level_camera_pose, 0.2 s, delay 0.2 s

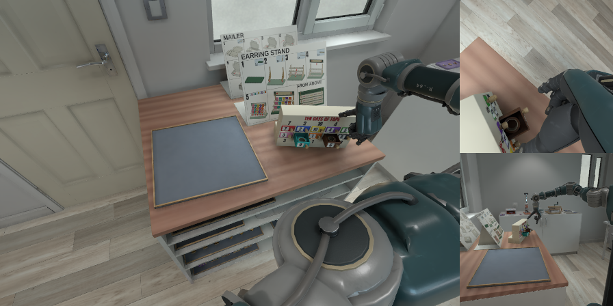R 398 444 508, -12 85 52, 47 51 -72, 65, tips 15 -8 124, 15 100 125, 7 44 75, -10 40 66, -21 39 60. Base. Head -50 48. Camera 1422, 0 74 67, 100 0 0
R600611377488585552547551428065t500500500i500500500m500500500r500500500l500500500 B500500500 E500500

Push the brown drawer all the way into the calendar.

R597613382493578562521562425065i500502500
